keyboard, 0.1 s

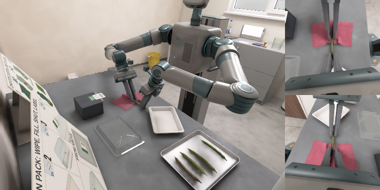R -29 548 874, 36 79 -49, -80 0 -59, 15. L 27 545 809, -27 92 26, 69 0 73, 9. Base. Camera 567, 2 51 86, 100 -4 0

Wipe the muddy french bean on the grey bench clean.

R> a1 z40 L> x1
